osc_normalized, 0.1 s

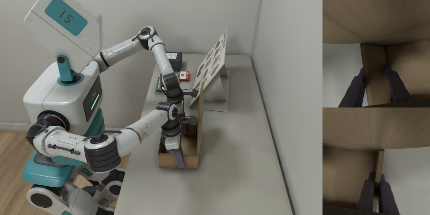R 505 -125 29, 21 1 -98, 1 -100 0, 9. L 502 89 34, 21 10 -97, 3 -99 -10, 40. Base. Camera 548 -935 893, -11 80 -59, 99 12 -3

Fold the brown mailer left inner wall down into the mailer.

[0.000, 0.000, 0.000, 0.000, 0.000, 0.000, 0.89, -0.004, 0.013, -0.004, -0.007, 0.000, -0.002, 0.42, 0.000, 0.000, 0.000]
